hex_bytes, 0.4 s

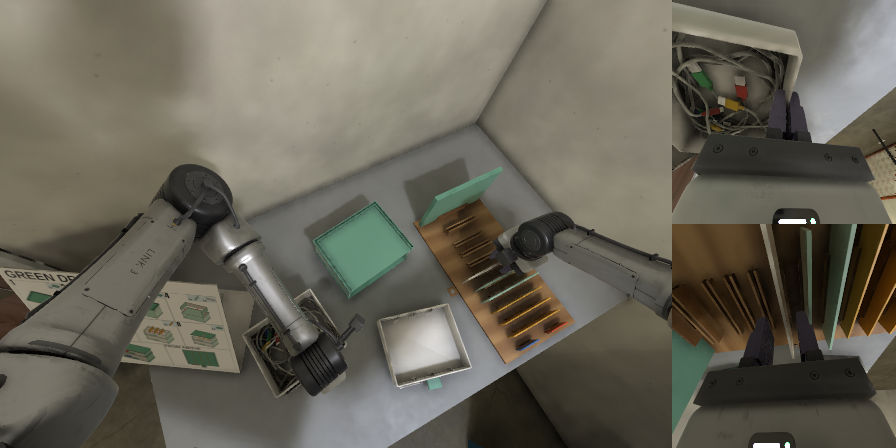R 415 732 230, 0 100 0, 45 0 -90, 30. L -28 719 -1, 1 100 0, 57 0 -82, 3. Base. Head 17 66. Camera 816, 0 91 41, 100 0 0

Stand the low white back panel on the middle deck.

80280997C8207F081CD0C800800800800800800FEF800800800800800
